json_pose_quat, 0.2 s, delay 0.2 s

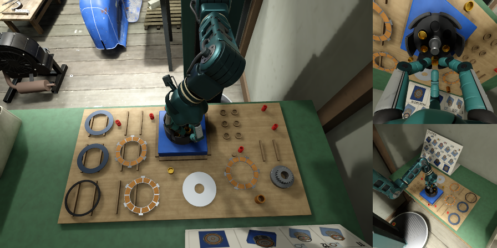R 434 -9 937, 6 5 -100, -19 98 4, 21, tips 0 -17 153, 15 9 153, -18 10 152. Base. Camera 679 30 1450, -46 -8 -89, -16 99 -1
{"arm": {"position": [0.434, -0.009, 0.937], "rotation": [0.034, -0.094, 0.995, 0.023], "gripper": 0.021, "thumb": [0.000, -0.017, 0.153], "index": [0.015, 0.009, 0.153], "middle": [-0.018, 0.010, 0.152]}, "base": [0.000, 0.000, 0.000]}

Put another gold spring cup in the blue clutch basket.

{"arm": {"position": [0.434, -0.009, 0.935], "rotation": [0.034, -0.094, 0.995, 0.024], "gripper": 0.006, "thumb": [0.000, -0.015, 0.153], "index": [0.012, 0.007, 0.151], "middle": [-0.019, 0.011, 0.152]}}
